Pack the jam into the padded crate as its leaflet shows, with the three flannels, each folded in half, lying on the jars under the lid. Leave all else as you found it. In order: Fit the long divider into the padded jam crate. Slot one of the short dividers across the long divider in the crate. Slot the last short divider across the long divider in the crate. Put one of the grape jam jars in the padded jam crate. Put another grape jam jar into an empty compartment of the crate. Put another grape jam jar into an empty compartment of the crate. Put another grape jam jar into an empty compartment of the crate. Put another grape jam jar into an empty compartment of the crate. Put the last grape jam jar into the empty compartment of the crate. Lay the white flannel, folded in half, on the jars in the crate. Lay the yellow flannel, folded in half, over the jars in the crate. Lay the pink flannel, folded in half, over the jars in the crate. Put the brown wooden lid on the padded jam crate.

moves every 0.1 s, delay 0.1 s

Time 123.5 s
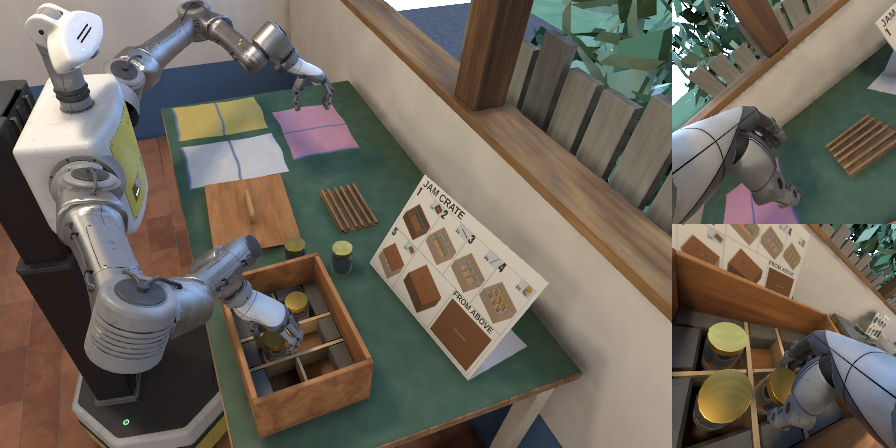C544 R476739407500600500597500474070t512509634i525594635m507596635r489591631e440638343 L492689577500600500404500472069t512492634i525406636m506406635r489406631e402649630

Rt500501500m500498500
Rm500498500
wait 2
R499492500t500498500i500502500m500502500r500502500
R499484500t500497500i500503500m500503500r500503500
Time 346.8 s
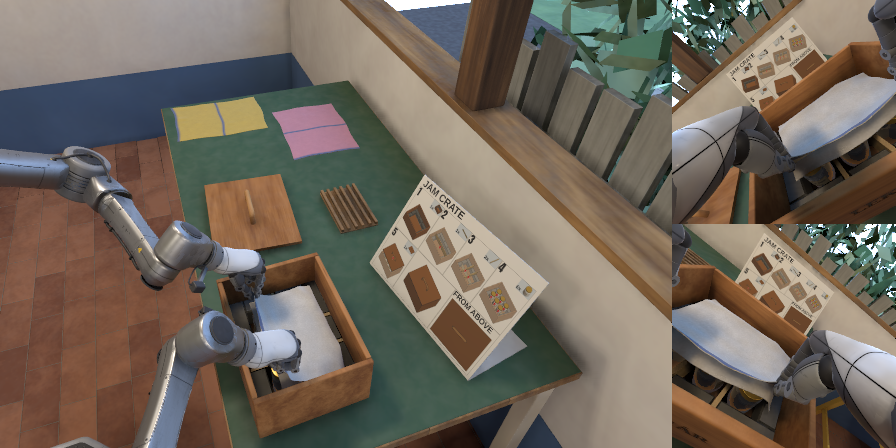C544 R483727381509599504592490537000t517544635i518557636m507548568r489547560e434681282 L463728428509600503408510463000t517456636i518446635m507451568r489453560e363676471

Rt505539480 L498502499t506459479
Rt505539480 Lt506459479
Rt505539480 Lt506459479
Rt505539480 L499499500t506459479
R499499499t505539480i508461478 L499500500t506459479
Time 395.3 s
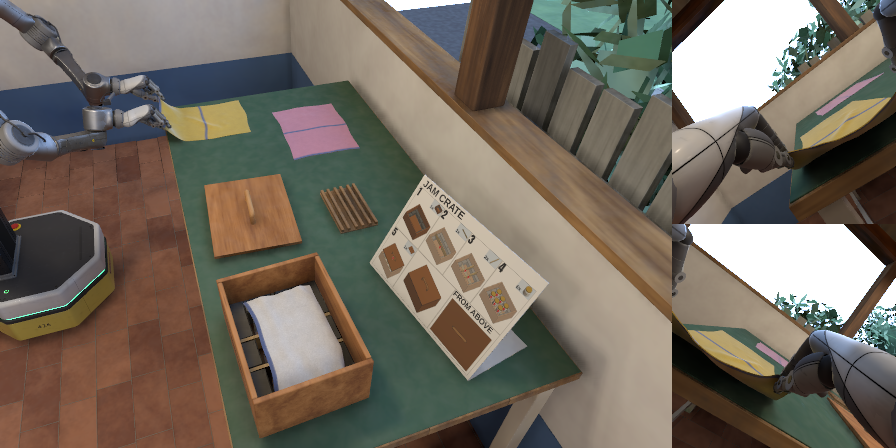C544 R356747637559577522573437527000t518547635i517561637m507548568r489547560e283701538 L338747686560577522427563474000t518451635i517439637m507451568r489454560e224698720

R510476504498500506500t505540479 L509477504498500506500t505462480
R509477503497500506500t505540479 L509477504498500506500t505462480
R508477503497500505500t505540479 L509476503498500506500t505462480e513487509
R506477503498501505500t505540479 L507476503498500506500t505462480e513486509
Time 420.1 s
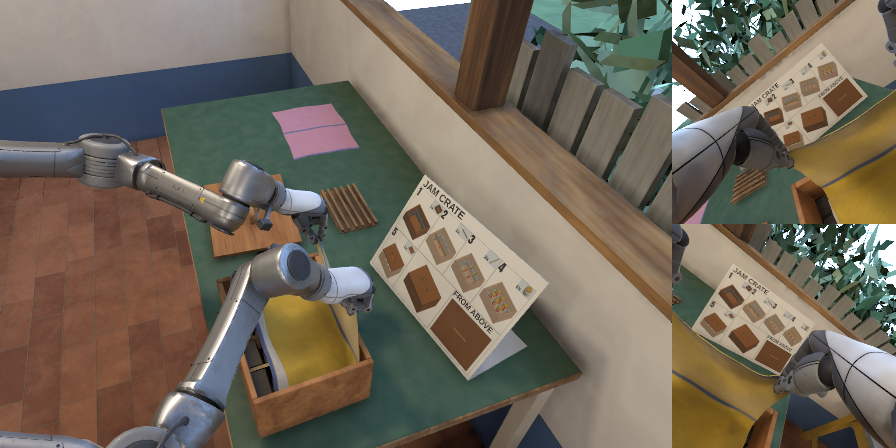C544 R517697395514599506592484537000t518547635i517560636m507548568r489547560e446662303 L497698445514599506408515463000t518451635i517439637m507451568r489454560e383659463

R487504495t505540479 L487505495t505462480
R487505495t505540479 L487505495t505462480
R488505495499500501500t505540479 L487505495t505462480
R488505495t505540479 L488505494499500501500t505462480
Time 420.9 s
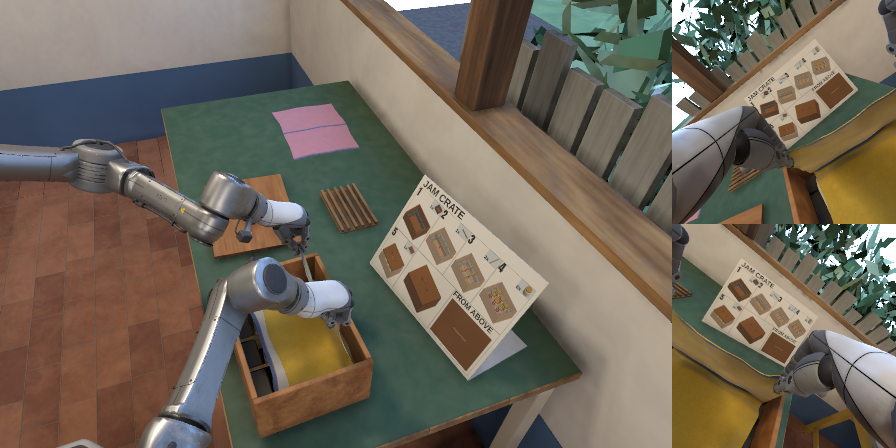C544 R508702391513599505592486537000t518547635i517560636m507548568r489547560e443667297 L487703441513599505408514463000t518451635i517439637m507451568r489454560e376665465

R487507495499500501500t505540479 L488505495499500501500t505462480
R488507495499500501500t505540479 L488507496t505462480
R489506496t505540479 L488507495499500501500t505462480
R489508495t505540479 L489507495t505462480
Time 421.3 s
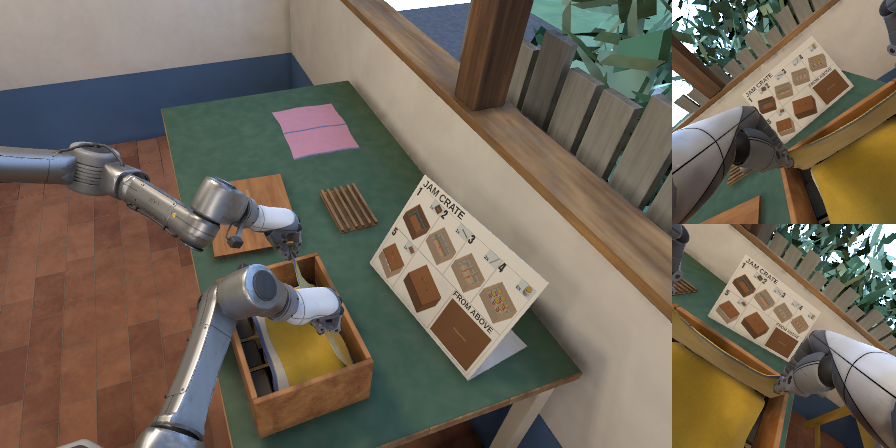C544 R503705389512599505592488537000t518547635i517560636m507548568r489547560e442670294 L483706439512599504408513462000t518451635i517439637m507451568r489454560e373668466

R489508495t505540479 L489508495500501501500t505462480
R490509495t505540479 L490509496t505462480e497503501
R491510496t505540479 L491509496t505462480e497503501
R491510497t505540479 L491509496t505462480
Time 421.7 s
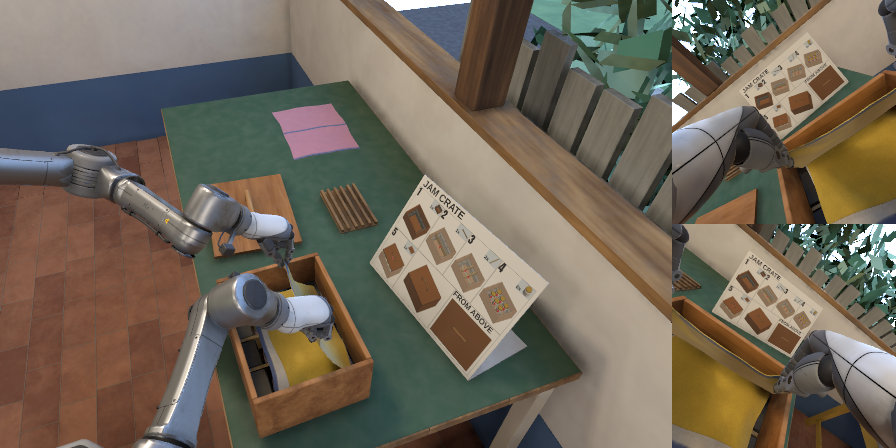C544 R499709387511599504592488537000t518547635i517560636m507548568r489547560e440673292 L479710437511599504408512463000t518451635i517439637m507451568r489454560e371670467

R491510496t505540479 L491510496t505462480
R491510496t505540479e497503496 L490510496t505462480
R491510496t505540479 L491509496t505462480
R491510496t505540479 L491510496t505462480
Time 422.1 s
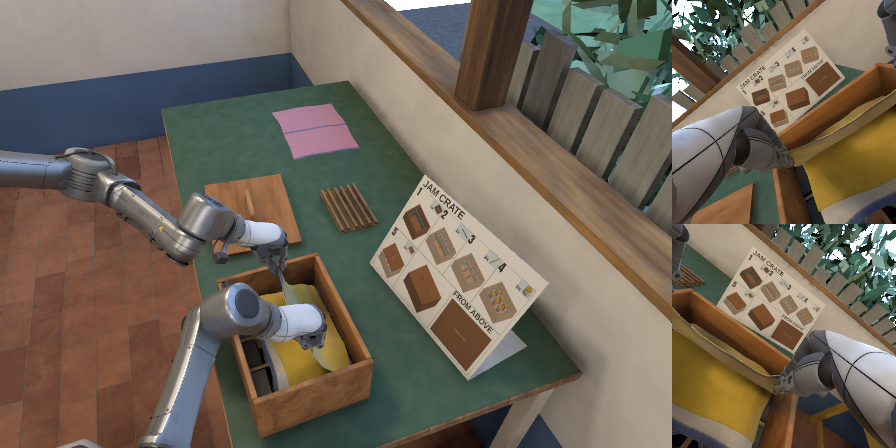C544 R495714386512599504592488537000t518547635i517560636m507548568r489547560e438675290 L475714436511599504408512463000t518451635i517439637m507451568r489454560e368673467

R491511497t505540479 L491511496t505462480
R492511497t505540479 L492510497t505462480
R493511497t505540479 L493511497t505462480
R494512497t505540479 L494512497t505462480
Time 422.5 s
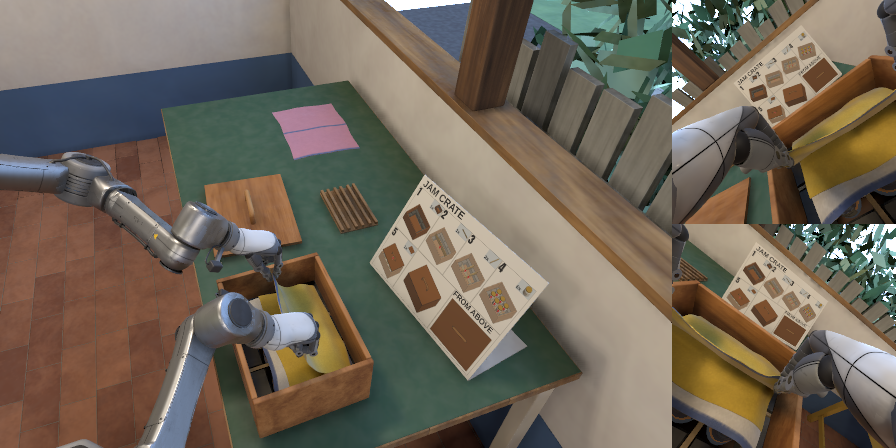C544 R492719384511599504592488537000t518547635i517560636m507548568r489547560e436678288 L472719435511599504408512463000t518451635i517438637m507451568r489454560e365676467

R494512497t505540479 L495512498t505462480
R495512498t505540479 L495512498t505462480
R495511498t505540479 L495511498t505462480
R496509498t505540479 L496509498t505462480
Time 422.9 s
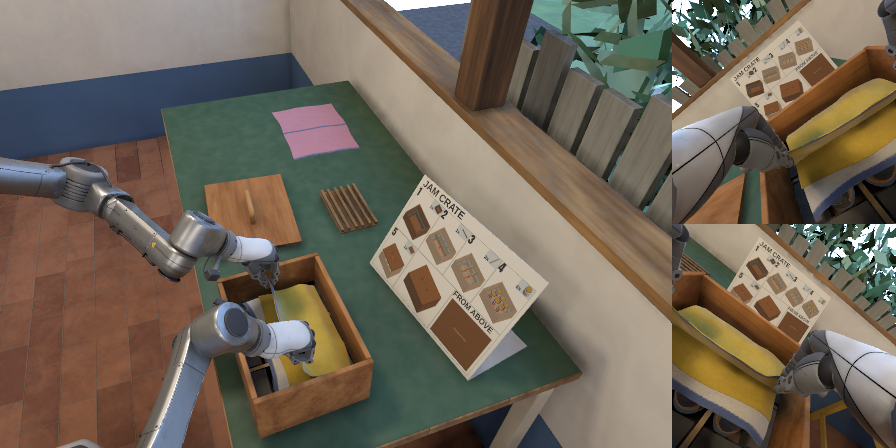C544 R490724384511599504592488537000t518547635i517560636m507548568r489547560e433681287 L470724434511599504408512463000t518451635i517438637m507451568r489454560e363679466

R497506498t505540479 L497506498t505462480
Rt505540479 L497503499t505462480
R499500500t505540479 L498500500t505462480
Rt505540479 Lt505462480
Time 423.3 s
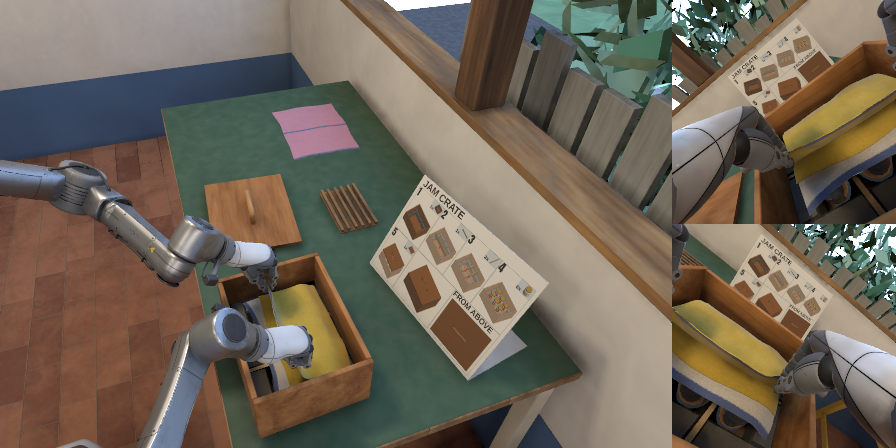C544 R490727383511599504592488537000t518547635i517560636m507548568r489547560e432683287 L469727433511599504408512463000t518451635i517438637m507451568r489454560e362681465

Rt505540479 Lt505462480
Rt505540479 Lt505462480
Rt505540479 Lt505462480
Rt505540479 Lt505462480
Rt505540479 Lt505462480
Rt505540479 Lt505462480
Rt505540479 Lt505462480
Rt505540479 Lt505462480
Rt505540479 Lt505462480
Rt505540479 Lt505462480
Rt505540479 Lt505462480
Rt505540479 Lt505462480
Rt505540479 Lt505462480
Rt505540479 Lt505462480
Rt505540479 Lt505462480
Rt505540479 Lt505462480
Rt505540479 Lt505462480
Rt505540479 Lt505462480
Rt505540479 Lt505462480
Rt505540479 Lt505462480
Rt505540479 Lt505462480
Rt505540479 Lt505462480
Rt505540479 Lt505462480
Rt505540479 Lt505462480
Rt505540479 Lt505462480
Rt505540479 Lt505462480
Rt505540479 Lt505462480
Rt505540479 Lt505462480
Rt505540479 Lt505462480
Rt505540479 Lt505462480
Rt505540479 Lt505462480
R498500499t505540479 L499500499501500499500t505462480
R498501499501500498500t505540479 L498501499501500498500t505462480
R497502499501500497500t505540479 L497502499501500497500t505462480
R497502498501500497500t505540479 L497502499501500497500t505462480e498502500
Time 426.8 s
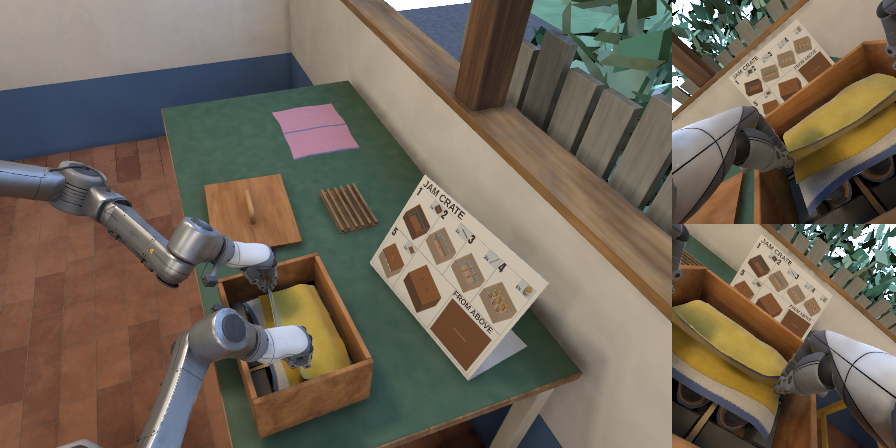C544 R489727383512599505592487537000t518547635i517560636m507548568r489547560e432683286 L469727433512599505408513463000t518451635i517438637m507451568r489454560e361681465

R497502498501500497500t505540479 L497501499501500497500t505462480e499501500
R498502499502500497500t505540479 L498501499501500497500t505462480
R497502499502500497500t505540479 L498502498501500497500t505462480
R497502499501500497500t505540479 L497503498501500497500t505462480
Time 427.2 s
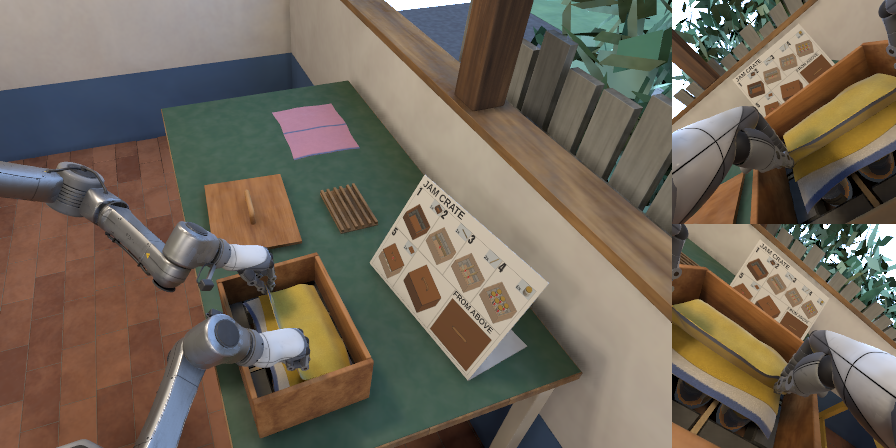C544 R489728383517598507591482537000t518547635i517560636m507548568r489547560e430685285 L469728433517598507409518463000t518451635i517438637m507451568r489454560e359682465

R497502499501500497500t505540479 L497502499501500497500t505462480
R497502499501500497500t505540479 L497501499501500497500t505462480
R497502499501500497500t505540479 L497502499501500497500t505462480
R498502499501500497500t505540479 L497503498502500497500t505462480
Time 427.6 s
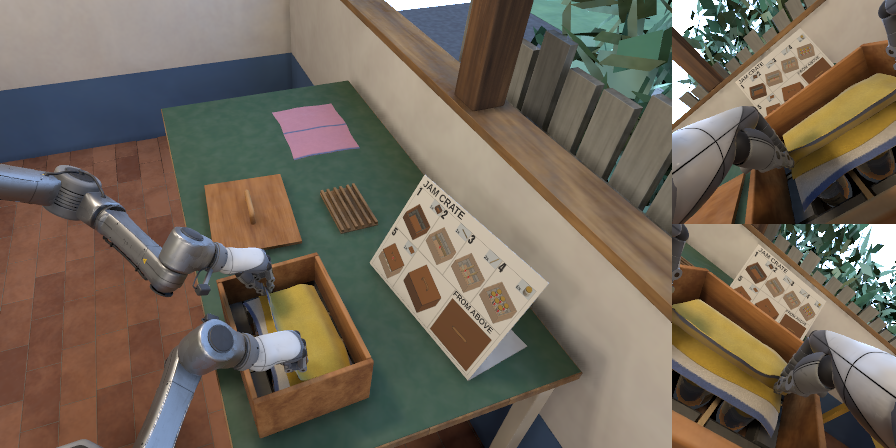C544 R488729383521597508590478536000t518547635i517560636m507548568r489547560e428687284 L468729433521598508410522464000t518451635i517438637m507451568r489454560e357684465

R498502498502500497500t505540479 L498502499502500497500t505462480
R497502498502500497500t505540479 L498502499501500497500t505462480
Rt505540479 L498501499t505462480
R499500500t505540479 Lt505462480
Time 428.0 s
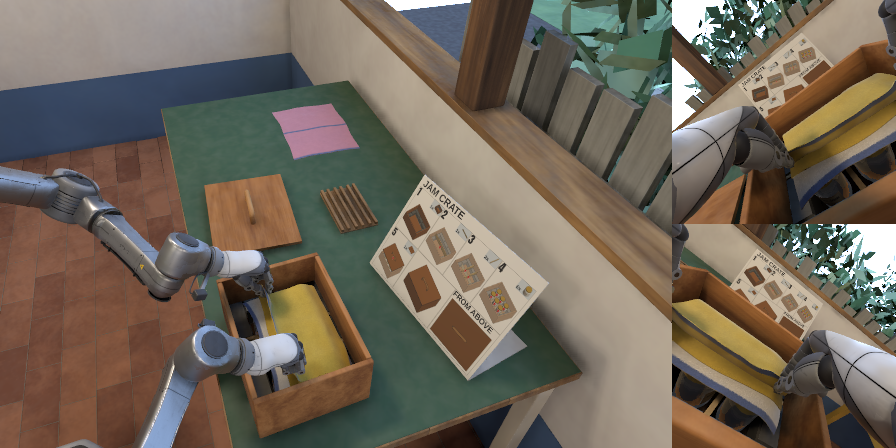C544 R488730382525596510589473536000t518547635i517560636m507548568r489547560e426689283 L467730433525596510411527464000t518451635i517439636m507451568r489454560e355686464

Rt505540479 Lt505462480
Rt505540479 Lt505462480
Rt505540479 Lt505462480
Rt505540479 Lt505462480
Rt505538481i508463480 Lt505464482i508537480r500500501
Rt502522490i504477489m500499503r500498504 Lt502480491i505524489m500500502r500501504
Rt499498497i501497497m500499508r500499507 Lt499504498i501504497m500500506r500501506
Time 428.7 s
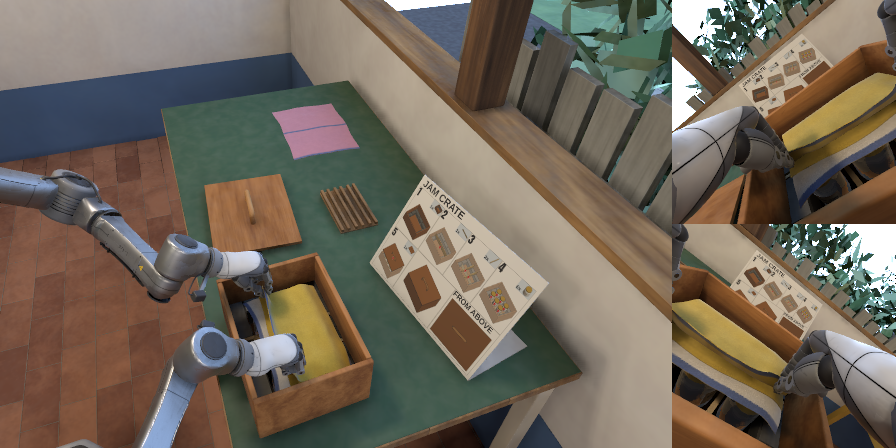C544 R488731382525596510589473536000t518547635i517560636m507548568r489547560e426689283 L467731432525596510411527464000t518451635i517439636m507451568r489454560e355687464

Rt498486499i499507499r500497509 Lt498513499i500494499m500501507r500503508
Rt498485499i497508499m499500507r500498507 Lt497517499i499493499r500502507
Rt498486500i498509500m500500502 Lt498515499i499491500r500501505
Rt499495500i499503500m500500502r500500502 Lt499506500i499497500m500500502
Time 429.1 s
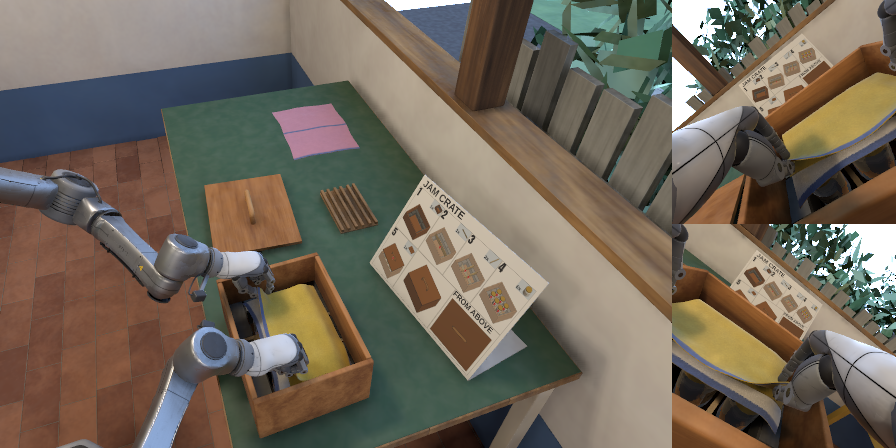C544 R488731382525596510589473536003t516537634i517565635m507547576r489544569e426689283 L467731432525596510411527464002t517462634i517435635m507452575r489457569e355687464

Rt500500501m500500502 Lt500500501m499500502
Rt500502500 Lm499500502
Rm500500502 Lm500500502
Lt500499500m500500502
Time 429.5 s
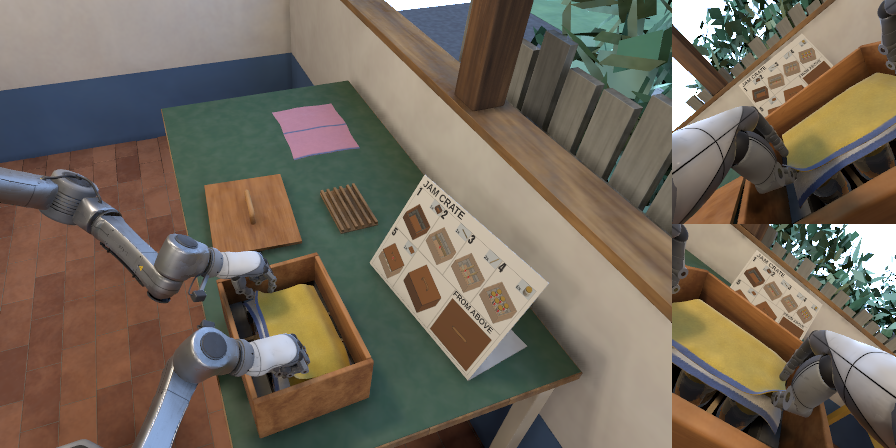C544 R488731382525596510589473536009t516532635i516568635m507547579r489544571e426689283 L467731432525596510411527464009t516467634i516431635m507452577r489456571e355687464

Lm500500502
Lm500500502
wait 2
R495494498499499501500e505495499 L495494498500500501500
R491489496498499503500e507492497 L492489497499500503500
R491485496498500504500e508492497 L491484496499500503500
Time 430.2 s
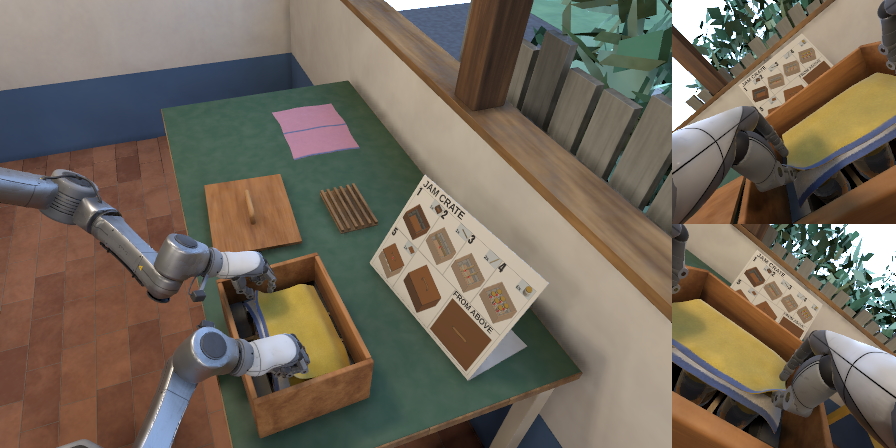C544 R487730382525596510589473536008t516533634i516568635m507547580r489544571e426689282 L467730432525596510411527464008t516467635i516432635m507453580r489456571e355686464

R492483496499500504500 L492483496499500503500
R494482497499500503500 L494482497499499503500
R496481498 L497481498
R497481499499500501500 L497481499500500501500e506490506
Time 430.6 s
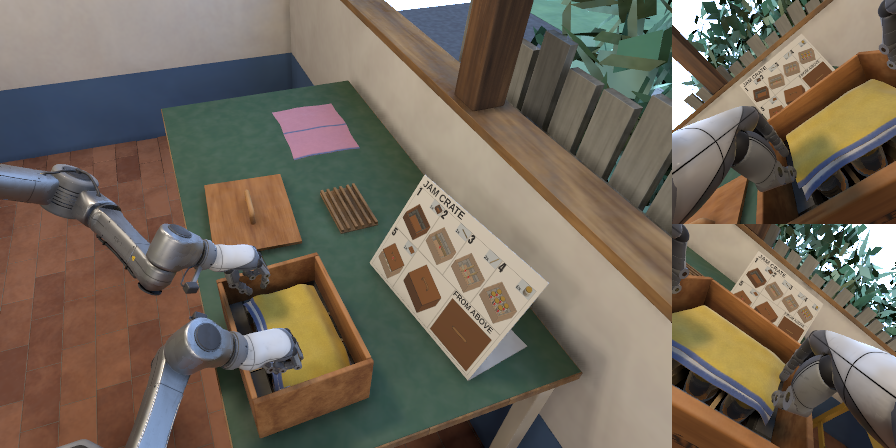C544 R484724381520598508590478537008t516533634i516568635m507547580r489544571e429686281 L464724431521598508410522463008t516467635i516432635m507453580r489456571e356684466

R497481499 L496481499500500501500
R495481498 L495481498
R493481497 L494482497
R493482497 L493482497
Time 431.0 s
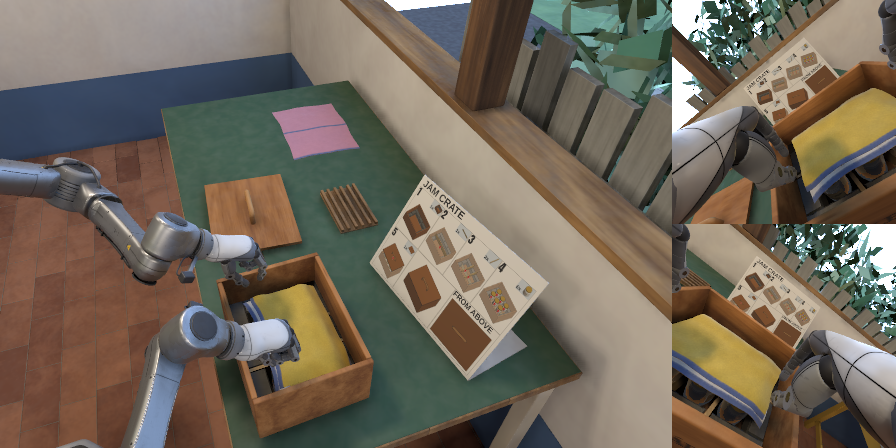C544 R482716380519598508591479537008t516533634i516568635m507547580r489544571e431683280 L462716430519598508410521463008t516467635i516432635m507453580r489456571e357681469

R493483497e506492500 L492482497
R493484498 L492484497
R493485497 L493486497
R494488498 L495489497
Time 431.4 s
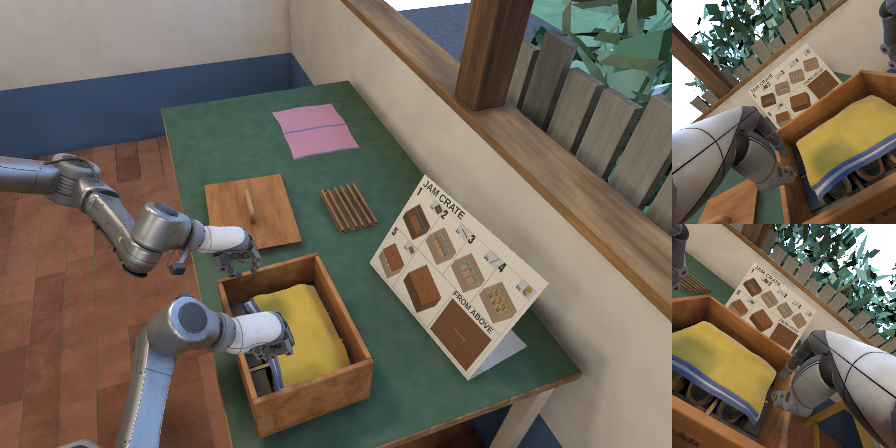C544 R480709379519598508591479537008t516533634i516568635m507547580r489544571e432681279 L459709429520598508410521463008t516467635i516432635m507453580r489456571e357679470

R496492498 L497492498
R498496499 L498496499
hold
hold
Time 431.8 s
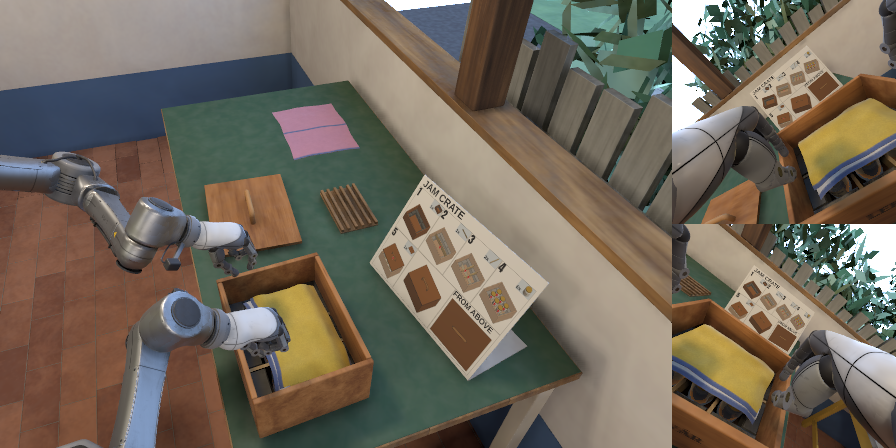C544 R478706378519598508591480537008t516533634i516568635m507547580r489544571e433680279 L458706429519598508409521463008t516467635i516432635m507453580r489456571e357679471

hold
B500501500
B502504500
B504508500
B506513499
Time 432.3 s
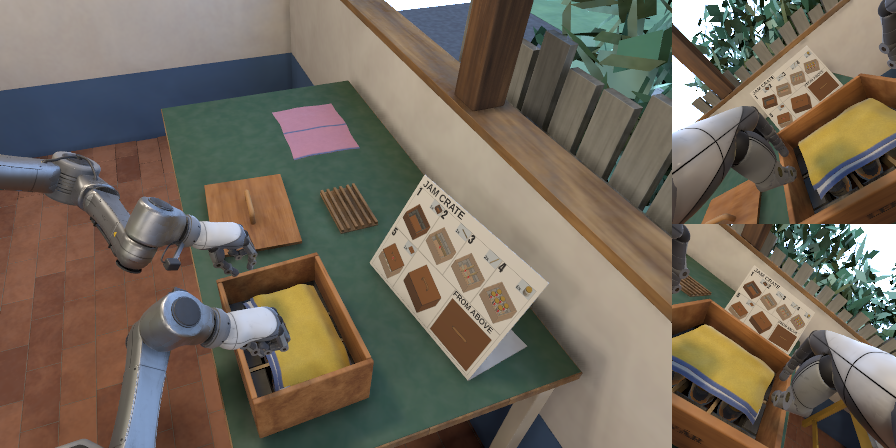C544 R478706379519598508591480537008t516533634i516568635m507547580r489544571e433680280 L458706429519598508409521463008t516467635i516432635m507453580r489456571e357679471

B507518499
B510523499
B512527500
B513531499
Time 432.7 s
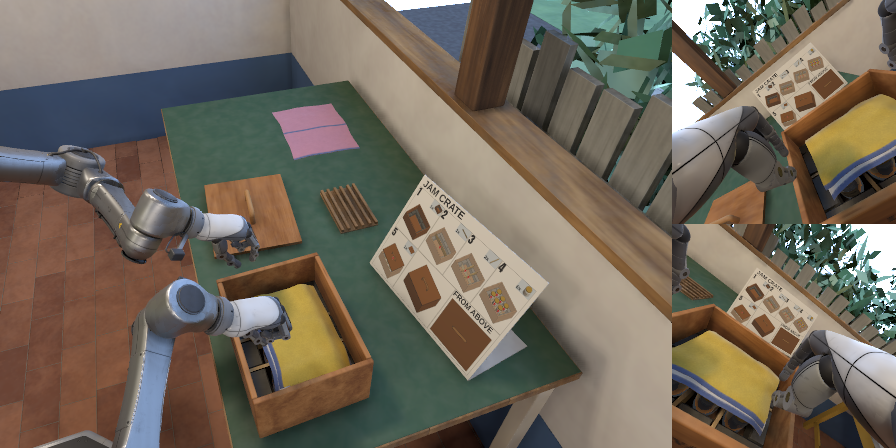C544 R479706386519598508591480537008t516533634i516568635m507547580r489544571e433680287 L459706436519598508409521463008t516467635i516432635m507453580r489456571e358679479

B515535499
B517539499
B519543499
R499499501 L499499501 B520547499
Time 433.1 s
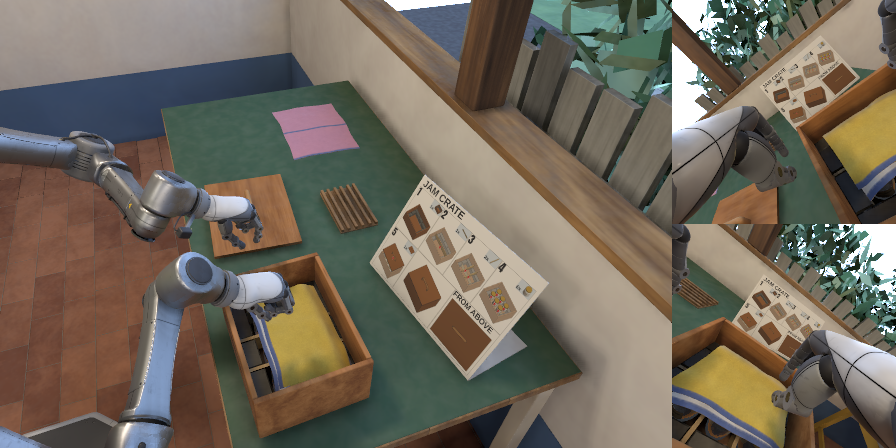C544 R479706402519598508591480537008t516533634i516568635m507547580r489544571e433680303 L459706452519598508409521463008t516467635i516432635m507453580r489456571e359679495

B521550499
B523553498
B525556498
B526559498
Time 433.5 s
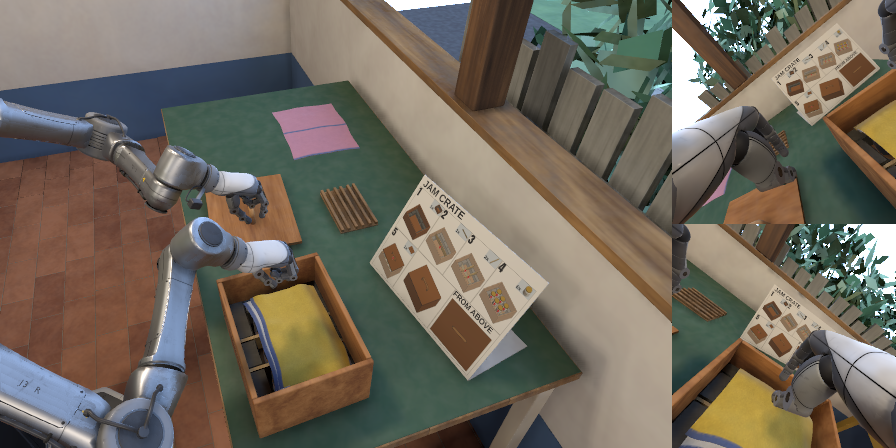C544 R480706424519598507591480536008t516533634i516568635m507547580r489544571e434680325 L460706474519598508409521464008t516467635i516432635m507453580r489456571e360678517

B526561498
B527564498
B528566499
B529567499
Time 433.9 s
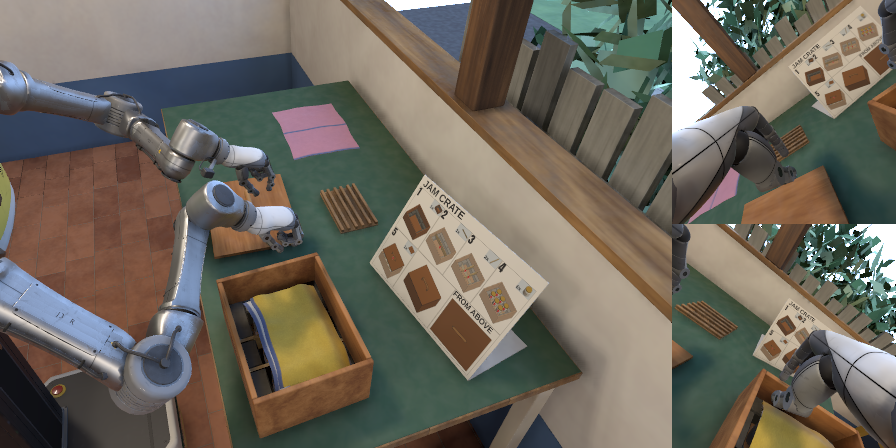C544 R481706451519598507591480536008t516533634i516568635m507547580r489544571e434680352 L462706501519598508409521464008t516467635i516432635m507453580r489456571e362678545

B530568498
B530570498
B531571498
B531571498
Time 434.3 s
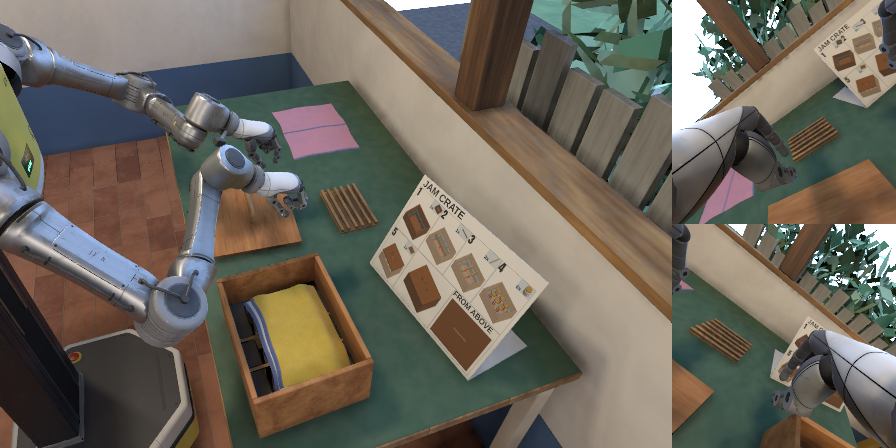C544 R483706482519598507591480535008t516533634i516568635m507547580r489544571e435680383 L464706532519598508409521465008t516467635i516432635m507453580r489456571e364678576

B531571498
B530571498
B530570498
B530569498
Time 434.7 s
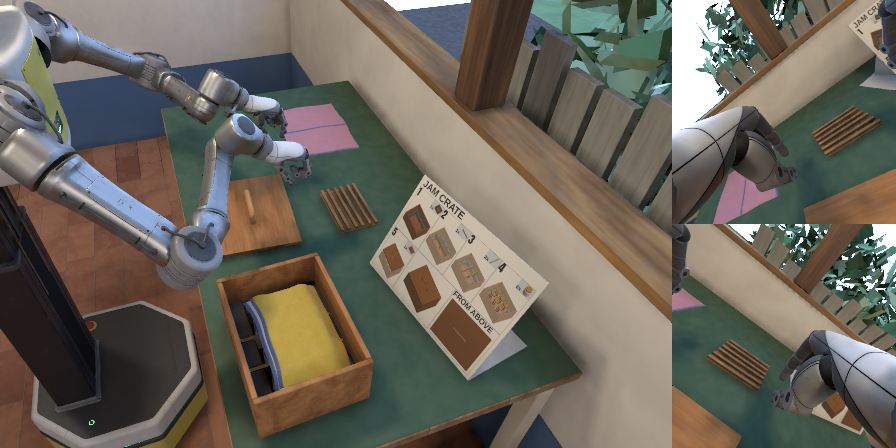C544 R485706514519598507592480535008t516533634i516568635m507547580r489544571e437680415 L466706564519598508409521465008t516467635i516432635m507453580r489456571e366678609

B530569498
B529568498
B529565498
B528563498
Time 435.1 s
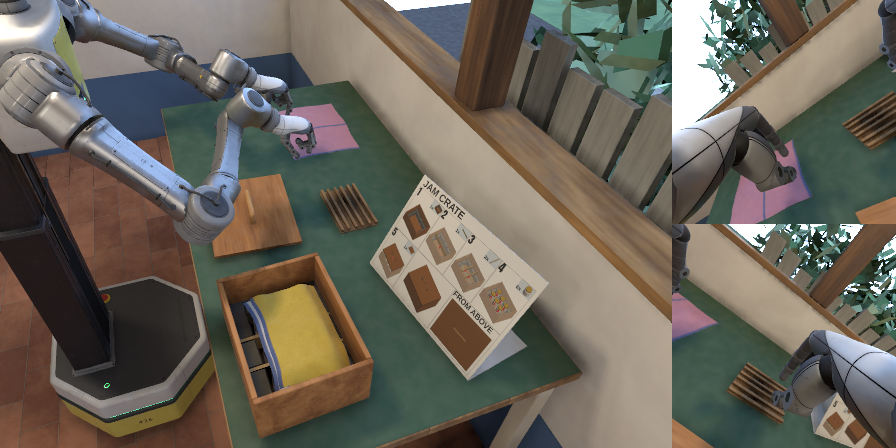C544 R486706545519598507592480534008t516533634i516568635m507547580r489544571e438680446 L468706595519598508408521466008t516467635i516432635m507453580r489456571e368678640

B527561498
B525559498
B524557499
B523553499
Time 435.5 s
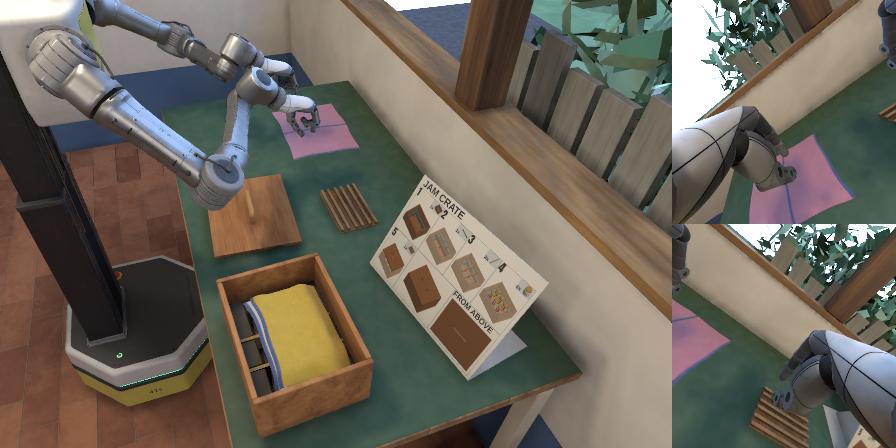C544 R489706572519598507592480534008t516533634i516568635m507547580r489544571e439680474 L470706623519598507408521466008t516467635i516432635m507453580r489456571e371678668

B522550498
B520547498
B518543499
B517539499
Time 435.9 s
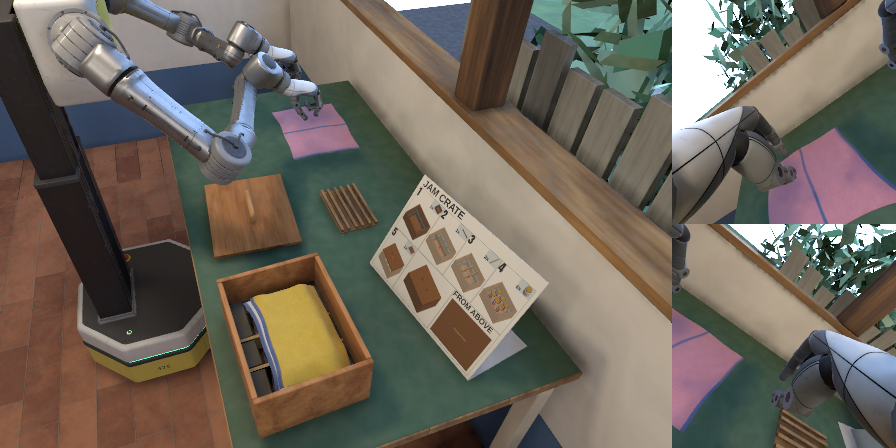C544 R490706595519598507592480533008t516533634i516568635m507547580r489544571e440680497 L472706646519598507408521467008t516467635i516432635m507453580r489456571e373678692

B515535499
B513531499
B512526499
B510522499
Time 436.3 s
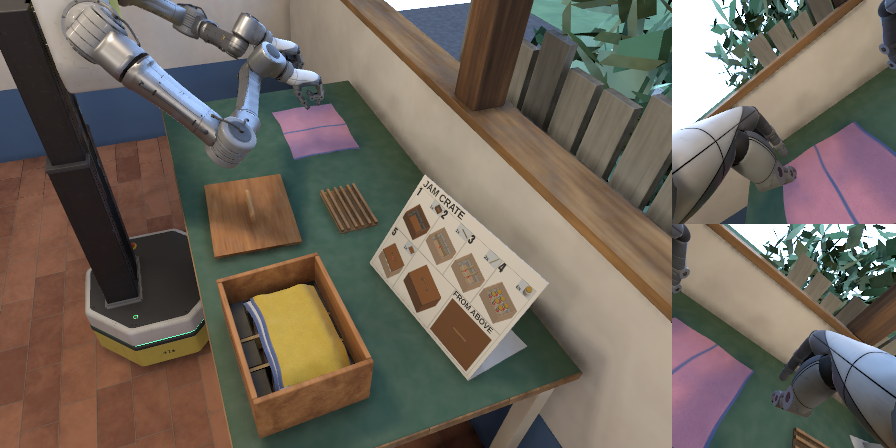C544 R491706611519598506592480533008t516533634i516568635m507547580r489544571e441680513 L473706662520598507408521467008t516467635i516432635m507453580r489456571e374678708

B508518500
B505514500
B504509500
hold
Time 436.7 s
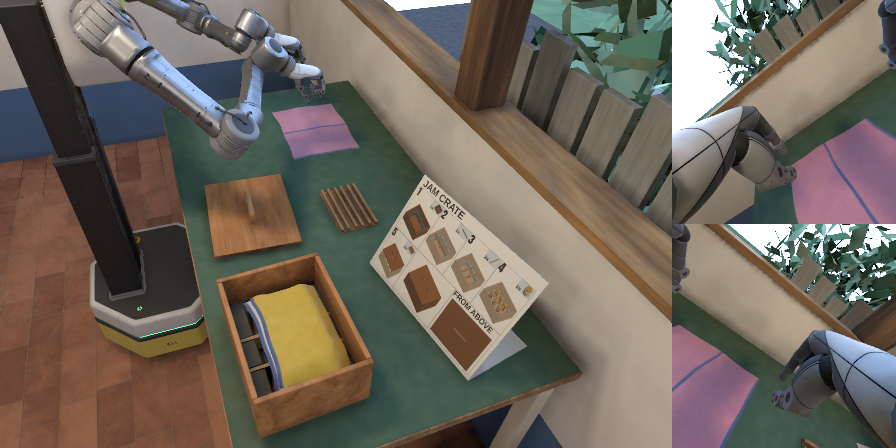C544 R492706619519598506592480533008t516533634i516568635m507547580r489544571e442680522 L474706670520598507408521467008t516467635i516432635m507453580r489456571e375678717

hold
hold
hold
hold
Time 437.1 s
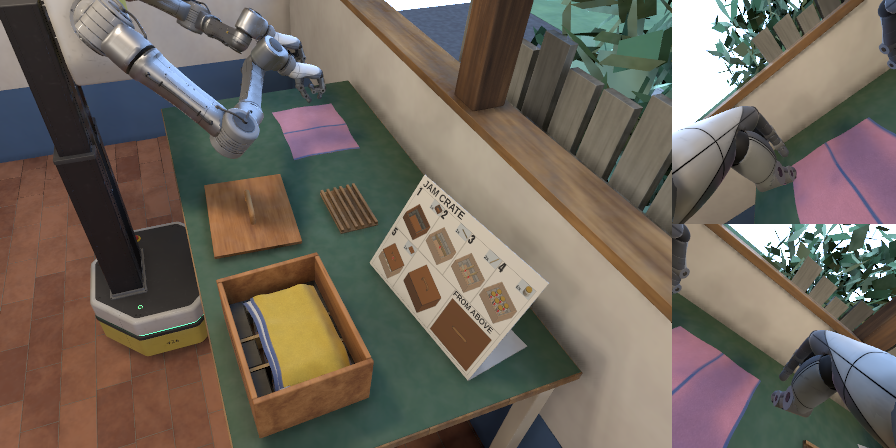C544 R492706620519598507592480533008t516533634i516568635m507547580r489544571e442680523 L474706671520598507408521467008t516467635i516432635m507453580r489456571e375678718

hold
R495502505500499500500t500496500i500504500 L501502503t500503500i500497501
R491505510499498501500t499493500i500507500 L504505506500501501500t499507500i500494501
R486509516499498502500 L508510510499502503500i500494500
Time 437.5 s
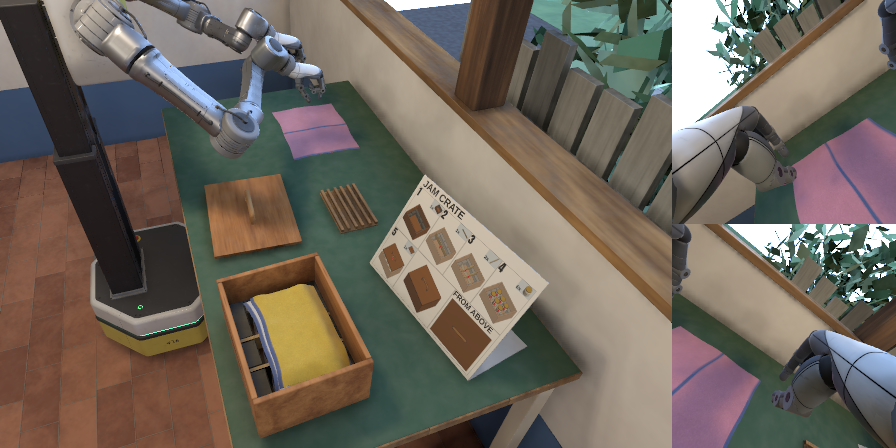C544 R492706621519598507592480533009t516533634i516569635m507547580r489544571e442680523 L474706672520598507408521467009t516467635i516431635m507453580r489456571e375678718

R483511521499497502500 L510513513499503503500
R479514526499496503500 L512515516499503503500
R477515528498495503500e499506524 L513516517499503504500
R476516529498495503500e499505525 L514517517499503504500
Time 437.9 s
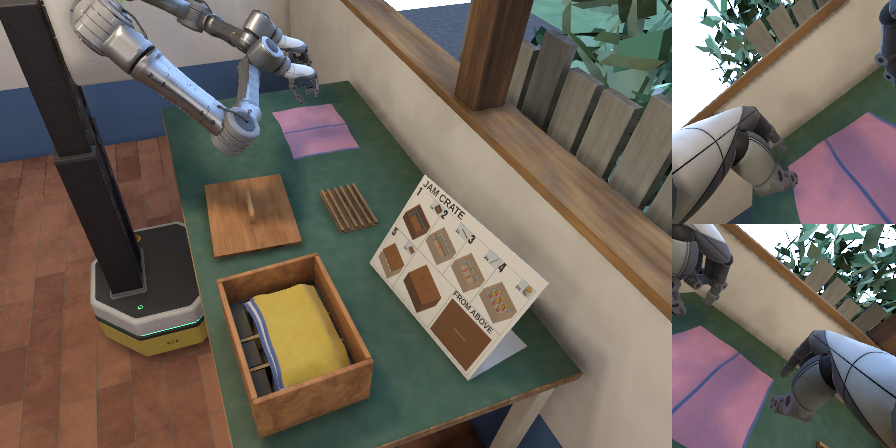C544 R485711630515599506591483538018t515527634i517575635m507547580r489544571e441684530 L479712676515599506406516471018t515473635i517426635m507452580r489456571e376677719

R477516529499495503500e497506526 L514518517499503504500
R477516529499496503500e495506526 L514517517498503504500
R476515528498496503500 L514516516498503504500
R476515528498495503500 L514517516499503504500
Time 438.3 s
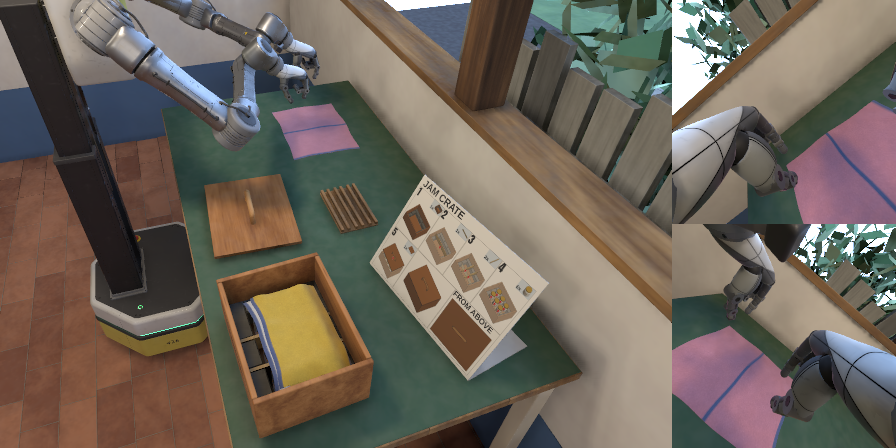C544 R475718642511599504589489544019t515526634i517575635m507547580r489544571e440686541 L485720684508600503404509475018t515473635i517425635m507452580r489456571e378675719

R476516528499495503500 L514517516499503503500
R477516529499495503500 L515517517499503503500
R476516529499495503500e494502527 L514518516499503504500
R476516528499495503500 L514518515499503504500
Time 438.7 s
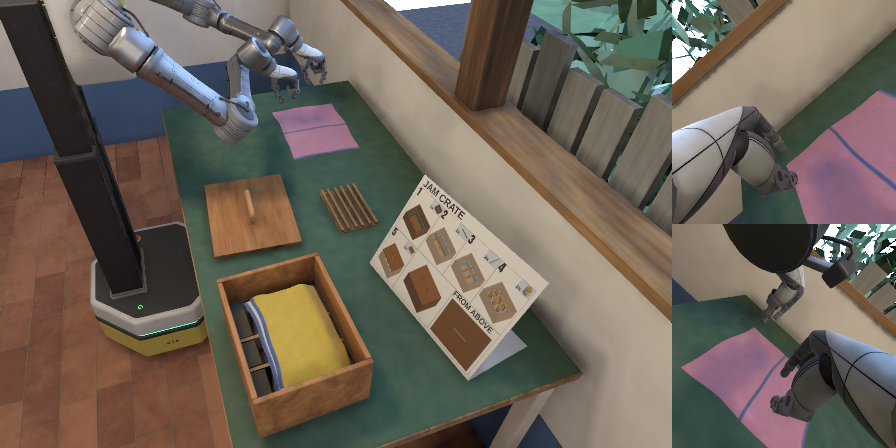C544 R466726655506600502586494550019t515526634i517575635m507547580r489544571e437689552 L492728691502600501402503479018t515473635i517425635m507452580r489456571e382672717

R477515528499496503500 L513519514499504504500
R477516528499496503500 L511521513499503504500
R478518527499495503500 L510522511499503503500
R481521523499495503500 L508522509500502502500
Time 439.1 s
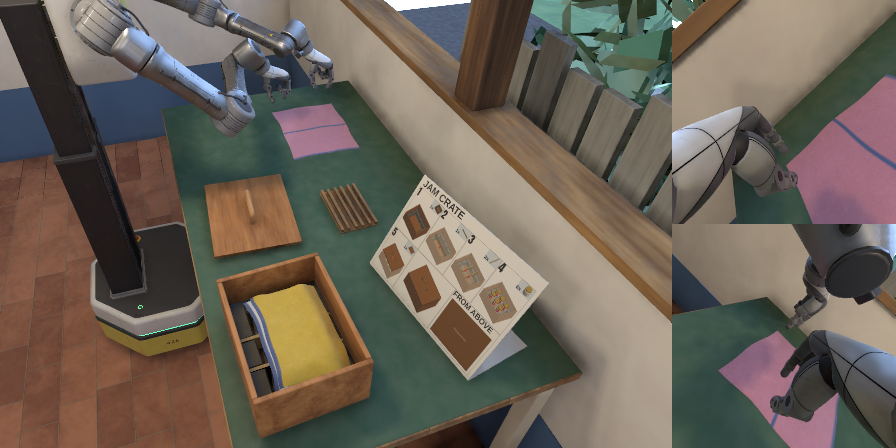C544 R456733667501600500583499556019t515526634i517575635m507547580r489544571e433690564 L497737697495600499401495484018t515473635i517425635m507452580r489456571e389670713

R484523519499497503500e491500520 L506522506e513501484
R488525515500498502500 L503522503
R492525510 L501520502500499500500
R495524506 L500517500
